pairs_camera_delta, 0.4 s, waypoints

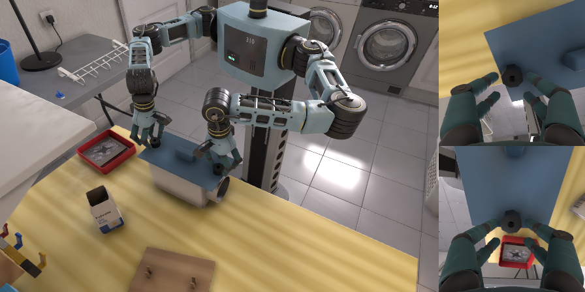R -230 -25 898, -7 69 72, -45 62 -64, 41, tips 18 -29 131, 19 28 131, -19 29 131, -19 -29 131. L 9 53 814, 7 68 73, -69 -50 53, 42, tips 19 29 132, 19 -29 131, -19 -28 131, -19 28 131. Base. Camera 756, -1 -72 -69

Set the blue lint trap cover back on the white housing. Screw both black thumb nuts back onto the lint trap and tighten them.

R: position x=-1 y=+4 z=+0 rotation rx=+0.1 ry=-7.3 rz=-7.1 grip=+1 thumb thumb_x=+0 thumb_y=-1 thumb_z=+0 index index_x=+0 index_y=+0 index_z=+0 middle middle_x=+0 middle_y=+0 middle_z=+0 ring ring_x=+0 ring_y=+0 ring_z=+0 | L: position x=-2 y=+0 z=+3 rotation rx=+0.0 ry=-7.1 rz=-6.9 grip=+1 thumb thumb_x=+0 thumb_y=+0 thumb_z=+0 index index_x=+0 index_y=+0 index_z=+0 middle middle_x=+0 middle_y=+0 middle_z=+0 ring ring_x=+0 ring_y=+0 ring_z=+0 | base forward=+0 left=+0 turn_left=+0.0
